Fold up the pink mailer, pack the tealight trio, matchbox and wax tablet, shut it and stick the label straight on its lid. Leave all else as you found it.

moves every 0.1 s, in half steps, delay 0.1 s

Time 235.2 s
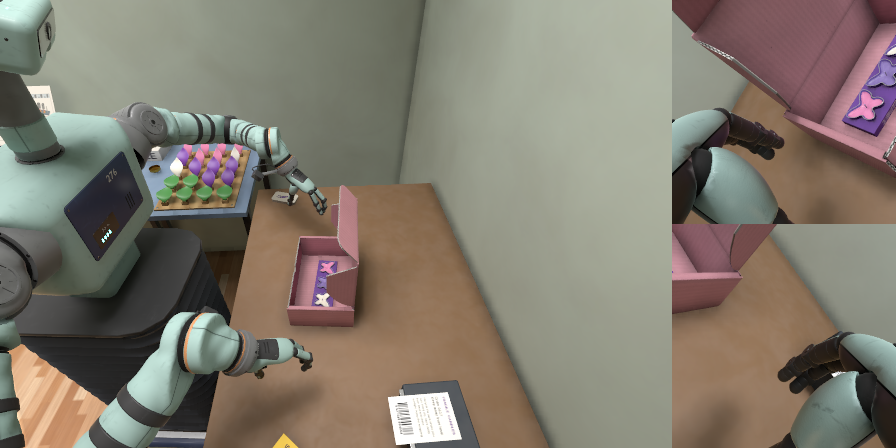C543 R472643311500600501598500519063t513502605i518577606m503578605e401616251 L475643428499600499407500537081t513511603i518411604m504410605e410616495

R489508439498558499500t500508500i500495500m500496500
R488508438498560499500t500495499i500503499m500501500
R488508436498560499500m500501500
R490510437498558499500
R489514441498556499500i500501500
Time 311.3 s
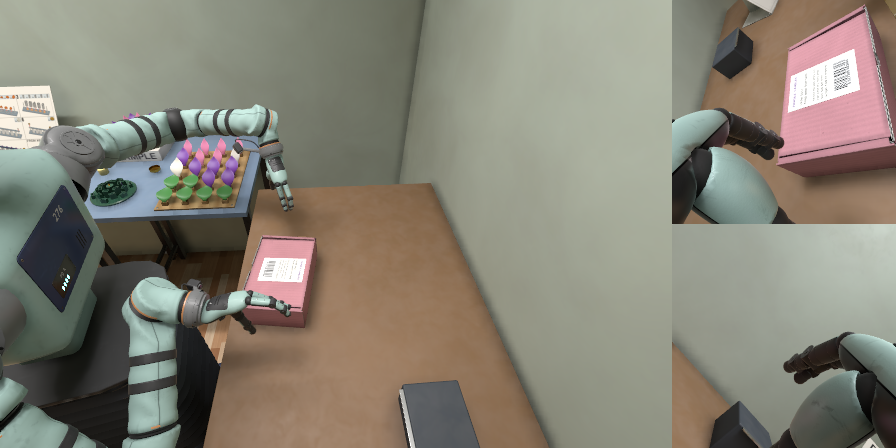C543 R465632333567574494575434506080t513490603i518589604m503590605e425646267 L459633435496600505449493586081t513510603i518411604m503410605e381598471

L502492516
hold
hold
hold
hold
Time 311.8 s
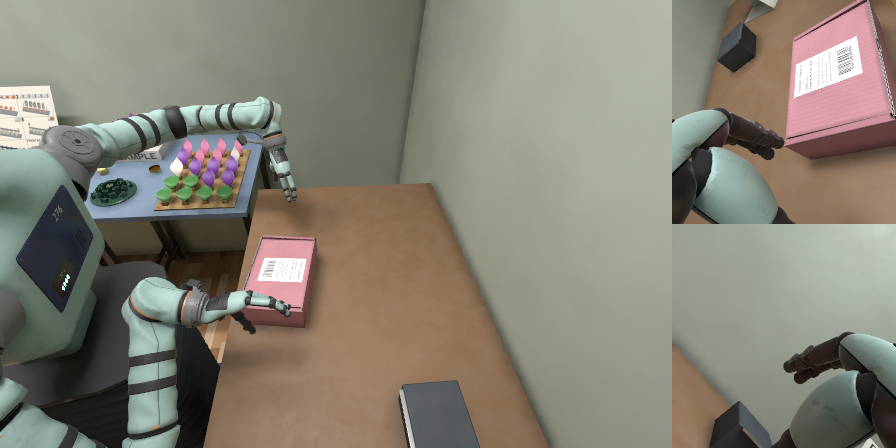C543 R465632333567574494575434506080t513490603i518589604m503590605e425646267 L459632437496600506448493585081t513510603i518411604m503410605e381597471

hold
hold
hold
hold
hold
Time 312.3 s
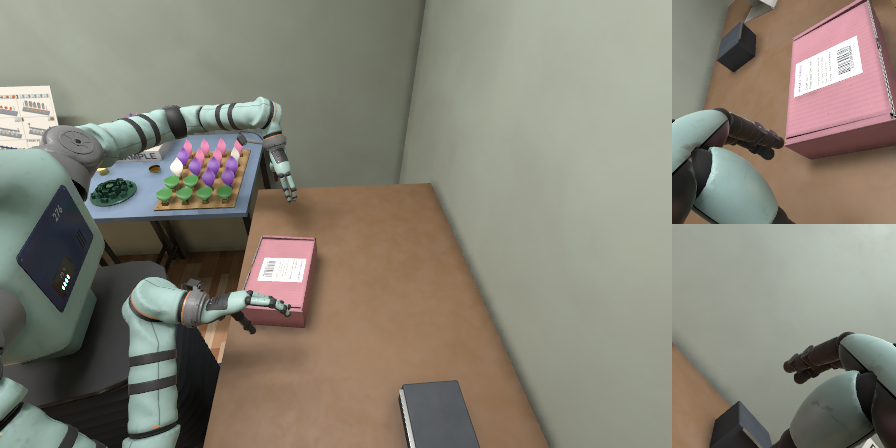C543 R465632333567574494575434506080t513490603i518589604m503590605e425646267 L459632437496600506448493585081t513510603i518411604m503410605e381597471

hold
hold
hold
hold
hold
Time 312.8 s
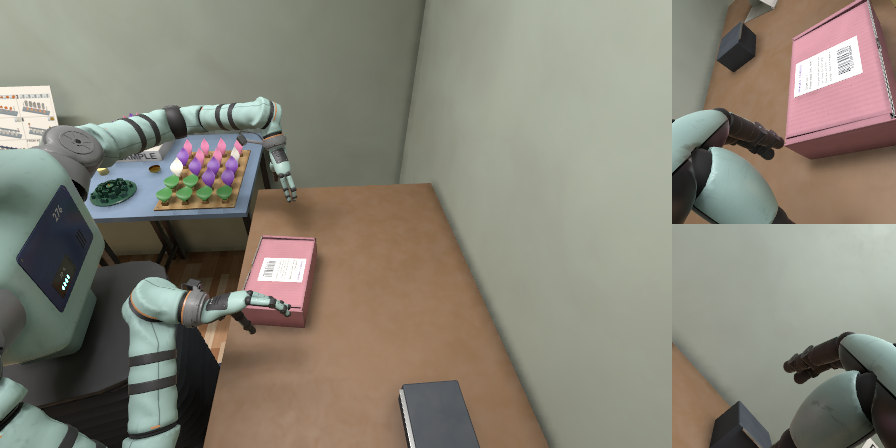C543 R465632333567574494575434506080t513490603i518589604m503590605e425646267 L459632437496600506448493585081t513510603i518411604m503410605e381597471

done
